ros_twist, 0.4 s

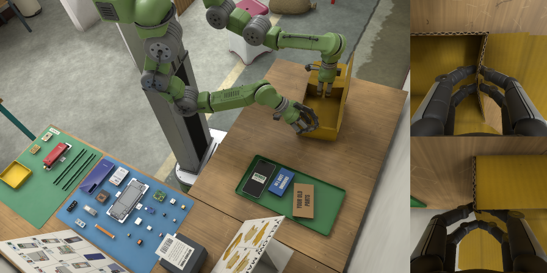R 576 -101 72, 77 5 -64, -6 100 0, 3, tips 18 -11 143, 18 8 142, -18 4 141, -18 -6 141. L 582 119 44, 1 0 -100, 0 100 0, 0, tips 18 4 146, 18 -10 146, -18 -7 142, -18 8 143. Base. Camera 636 -896 1128, -35 48 -80, 91 37 -17

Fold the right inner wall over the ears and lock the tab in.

right_twist: {linear: {x: 0.002, y: -0.011, z: 0.001}, angular: {x: 0.00, y: 0.00, z: 0.00}}
right_gripper: {position: 0.000}
right_thumb: {thumb_x: 0.000, thumb_y: 0.007, thumb_z: -0.003}
right_index: {index_x: 0.000, index_y: -0.011, index_z: -0.003}
right_middle: {middle_x: 0.000, middle_y: -0.010, middle_z: -0.005}
right_ring: {ring_x: 0.000, ring_y: 0.010, ring_z: -0.004}
left_twist: {linear: {x: 0.000, y: 0.000, z: 0.000}, angular: {x: 0.00, y: 0.00, z: 0.00}}
left_gripper: {position: 0.000}
left_thumb: {thumb_x: 0.000, thumb_y: 0.000, thumb_z: 0.000}
left_index: {index_x: 0.000, index_y: 0.000, index_z: 0.000}
left_middle: {middle_x: 0.000, middle_y: 0.000, middle_z: 0.000}
left_ring: {ring_x: 0.000, ring_y: 0.000, ring_z: 0.000}
cmd_vel: {linear: {x: 0.000, y: 0.000}, angular: {z: 0.000}}
